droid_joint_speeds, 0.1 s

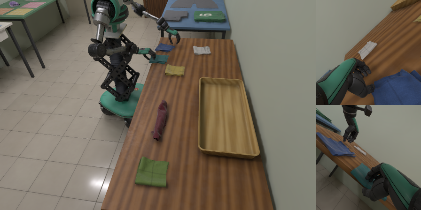R joints -8 49 -58 124 -60 -53 93, 316 -97 785, 50 9 -86, 85 15 51, 25, tips 15 27 125, 21 67 125, 4 67 125, -13 67 122, -28 69 109. L joints 26 43 -49 110 11 -57 49, 492 130 824, 15 -3 -99, -97 17 -15, 31, tips 15 -24 124, 21 -70 125, 4 -70 125, -13 -71 122, -27 -72 109. Torso joints 301. Base. Camera 609 -1694 1680, -12 74 -66, 99 13 -3

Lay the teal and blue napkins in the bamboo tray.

[0.00, 0.00, 0.00, 0.00, 0.00, 0.00, 0.00, 0.74, 0.000, 0.000, 0.000, 0.000, 0.000, 0.000, 0.000, 0.000, 0.000, 0.000, 0.000, 0.000, 0.000, 0.000, 0.000, -0.32, 0.12, 0.01, 0.42, -0.46, -0.10, 0.27, 0.65, 0.000, 0.012, 0.000, 0.000, -0.009, 0.000, 0.000, -0.009, 0.000, 0.000, 0.000, 0.000, 0.000, 0.000, 0.000, 0.000, 0.000, 0.000, 0.00]
